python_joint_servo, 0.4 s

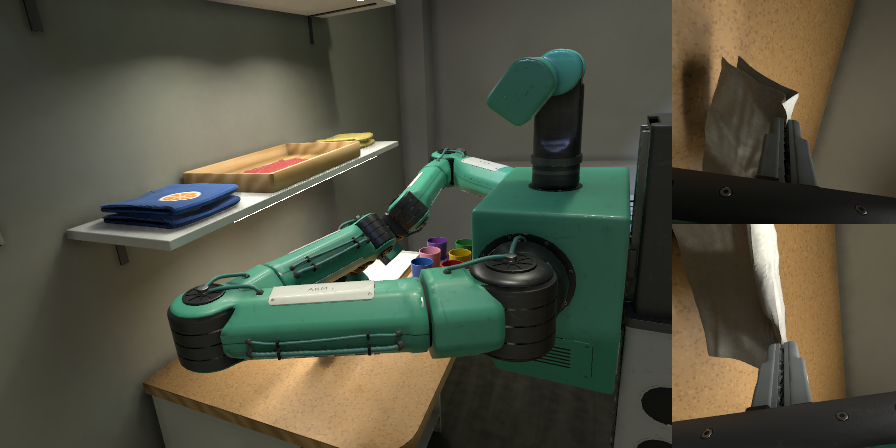R joints 95 39 -95 137 -133 91 6, 515 -111 161, 71 3 -71, 71 3 71, 2. L joints 90 31 -88 134 47 -102 10, 509 81 163, 70 4 -71, 71 3 70, 2. Torso joints 495. Base. Camera -31 801 601, 52 -80 -30, -85 -52 -10
right.servo_j([1.664, 0.681, -1.651, 2.384, -2.324, 1.580, 0.106])
right.gripper.move(0.002)
left.servo_j([1.562, 0.542, -1.536, 2.338, 0.823, -1.784, 0.177])
left.gripper.move(0.002)
torso.move(0.495)
base.move(0.000, 0.000, 0.000)

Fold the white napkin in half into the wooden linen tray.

right.servo_j([1.665, 0.701, -1.650, 2.411, -2.321, 1.588, 0.109])
right.gripper.move(0.005)
left.servo_j([1.561, 0.515, -1.534, 2.345, 0.829, -1.810, 0.201])
left.gripper.move(0.000)
